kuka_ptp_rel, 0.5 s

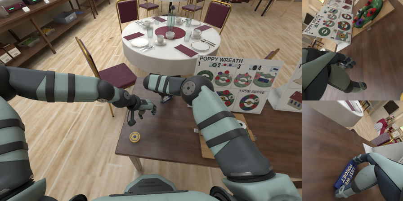R joints 102 -9 39 57 70 -6 32, 610 -127 13, 0 1 -100, 57 -82 -1, 78, tips 13 -6 104, 20 85 105, 6 85 105, -8 34 52. L joints 122 25 52 117 23 1 -63, 438 0 98, 1 -1 -100, -43 90 -1, 50, tips 12 -8 105, 20 -70 105, 6 -71 105, -8 -34 56. Torso joints 677. Base. Camera 131 -3 604, 62 -3 -79, -5 -100 0

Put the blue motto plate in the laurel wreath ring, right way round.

R: PTP_REL {A1 7.74, A2 7.71, A3 2.73, A4 17.31, A5 -2.86, A6 6.21, A7 -0.06}
R: GRIP(63.4)
R: SET_index({index_x -0.9, index_y -0.4, index_z 0.0})
R: SET_ring({ring_x 0.0, ring_y 0.1, ring_z -2.9})
L: PTP_REL {A1 0.02, A2 -0.02, A3 0.02, A4 0.05, A5 0.02, A6 0.04, A7 0.04}
L: GRIP(50.0)
